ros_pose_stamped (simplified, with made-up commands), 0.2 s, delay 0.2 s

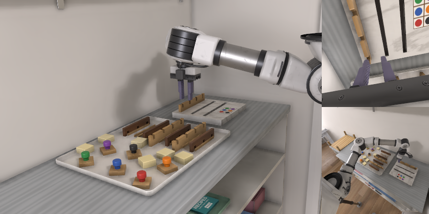R 753 -251 84, 1 0 -100, -100 9 -1, 27. Base. Camera 168 886 435, 50 -81 -29, -86 -51 -6
pose: {position: {x: 0.7527, y: -0.2506, z: 0.0844}, orientation: {x: -0.676, y: 0.737, z: -0.002, w: 0.002}}
gripper: {position: 0.0271}
base: {forward: 0.0000, left: 0.0000, turn_left: 0.000}

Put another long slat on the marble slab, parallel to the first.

pose: {position: {x: 0.7364, y: -0.1516, z: 0.0882}, orientation: {x: -0.676, y: 0.737, z: 0.001, w: 0.000}}
base: {forward: -0.0001, left: 0.0000, turn_left: 0.000}
